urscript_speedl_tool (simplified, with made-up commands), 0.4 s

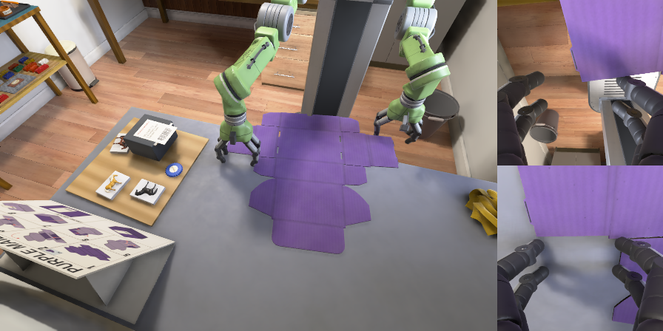R -58 629 495, -1 100 -9, 98 -1 -18, 79, tips 18 -48 147, 18 47 147, -18 48 147, -18 -48 147. L 458 636 587, 11 99 11, -91 6 40, 80, tips 18 48 147, 18 -48 147, -18 -48 147, -18 49 147. Base. Camera 645, -3 81 59, 100 4 0

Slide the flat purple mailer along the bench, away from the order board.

right: speedl(in_tool([0.069, 0.023, -0.004, 0.03, 0.08, 0.29]), a=5)
right: rq_move(90)
right: set_thumb([0.000, 0.000, 0.000])
right: set_index([0.000, 0.003, 0.000])
right: set_middle([0.000, 0.000, 0.000])
right: set_ring([0.000, 0.000, 0.000])
left: speedl(in_tool([0.050, -0.093, -0.008, 0.10, -0.10, 0.04]), a=5)
left: rq_move(93)
left: set_thumb([0.000, 0.000, 0.000])
left: set_index([0.000, 0.000, 0.000])
left: set_middle([0.000, 0.000, 0.000])
left: set_ring([0.000, 0.000, 0.000])
set_base([0.000, 0.000, 0.000])
